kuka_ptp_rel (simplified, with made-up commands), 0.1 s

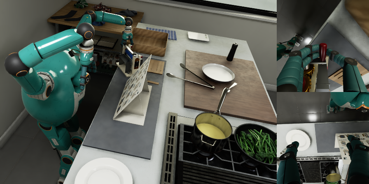R joints 3 143 41 93 -31 107 127, 277 -265 405, 0 0 -100, 0 100 0, 126, tips 0 -75 146, 12 74 147, -12 74 147. L joints 107 115 -112 83 -70 80 20, 311 641 95, 4 -4 -100, 81 58 1, 14, tips 0 16 144, 12 -16 145, -12 -15 145. Torso joints 486. Base. Camera 591 -1150 1078, -6 78 -62, 98 16 10

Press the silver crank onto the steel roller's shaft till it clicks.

L: PTP_REL {A1 -0.51, A2 0.23, A3 -0.31, A4 0.72, A5 0.02, A6 -0.94, A7 0.18}
L: GRIP(0.0)
L: SET_thumb({thumb_x 0.0, thumb_y 1.0, thumb_z 0.3})
L: SET_index({index_x 0.0, index_y -1.3, index_z 0.4})
L: SET_middle({middle_x 0.0, middle_y -1.2, middle_z 0.3})
